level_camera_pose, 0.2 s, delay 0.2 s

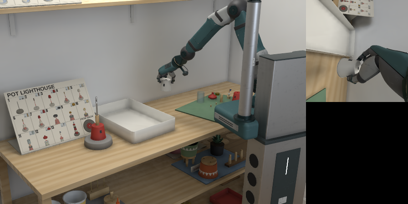R 73 608 2055, 4 84 53, -100 0 8, 34, tips 15 13 125, 15 79 126, 6 44 69. Base. Camera 833, 0 33 94, 100 0 0
R518652764504584553400500508034t500500500i500500500m500500500 B500500500

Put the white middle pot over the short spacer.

R499646747495585553400499491019t500503500i500497500
